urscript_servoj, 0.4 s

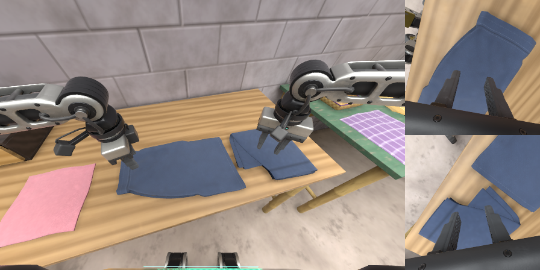R joints 105 55 -108 122 -86 80 90, 367 -202 1003, 0 0 -100, 41 91 0, 39. L joints 87 61 -91 132 -96 88 7, 334 208 990, 4 1 -100, 90 44 4, 40. Torso joints 463. Base. Head 0 48. Camera 119 0 1335, 67 0 -74, 0 -100 0
servoj([1.8322, 0.9524, -1.8928, 2.1367, -1.5015, 1.3983, 1.5726]) # right
rq_move(164) # right
servoj([1.5243, 1.0591, -1.5935, 2.2982, -1.6740, 1.5348, 0.1241]) # left
rq_move(163) # left
set_torso([0.463])
set_base([0.000, 0.000, 0.0000])
set_head([0.0010, 0.8390])

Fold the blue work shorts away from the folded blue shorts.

servoj([1.7953, 0.9064, -1.8807, 2.0524, -1.5066, 1.3908, 1.2356]) # right
servoj([1.5029, 0.9932, -1.5958, 2.2967, -1.6876, 1.5334, 0.2971]) # left
set_base([0.000, 0.000, 0.0002])
